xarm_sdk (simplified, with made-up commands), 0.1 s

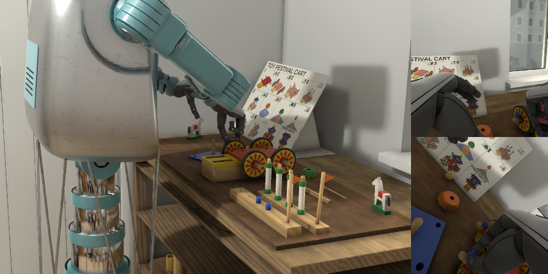R 438 112 849, 0 -8 -100, 100 0 0, 1, tips 15 34 124, 16 57 126, 6 45 63. L 430 258 923, 26 -71 -65, -94 -4 -34, 89, tips 15 5 124, 21 -98 125, 4 -99 125. Base. Camera -366 -1599 1307, 38 90 -23, 92 -38 2
right.set_servo_cartesian([437.5, 112.2, 849.2, 179.8, 4.7, 90.0])
right.set_gripper_position(12)
right.move_thumb(15.1, 34.4, 123.9)
right.move_index(15.9, 56.7, 125.5)
right.move_middle(6.4, 44.9, 62.6)
left.set_servo_cartesian([430.3, 257.7, 923.4, -152.4, -42.8, -107.2])
left.set_gripper_position(787)
left.move_thumb(15.5, 5.4, 124.2)
left.move_index(21.2, -98.4, 125.0)
left.move_middle(4.3, -98.7, 125.4)
base.move(0.0, 0.0, 0.0)

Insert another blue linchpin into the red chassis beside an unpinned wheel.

right.set_servo_cartesian([437.5, 112.2, 843.9, 179.8, 4.7, 90.0])
right.set_gripper_position(0)
right.move_thumb(16.9, 46.3, 120.4)
right.move_index(17.9, 44.8, 120.9)
right.move_middle(6.4, 44.9, 62.5)
left.set_servo_cartesian([430.1, 257.6, 923.5, -152.4, -42.8, -107.2])
left.set_gripper_position(786)
left.move_thumb(15.6, 5.1, 124.3)
left.move_index(21.1, -99.1, 125.0)
left.move_middle(4.5, -99.2, 125.5)
base.move(-0.2, -0.2, 0.0)
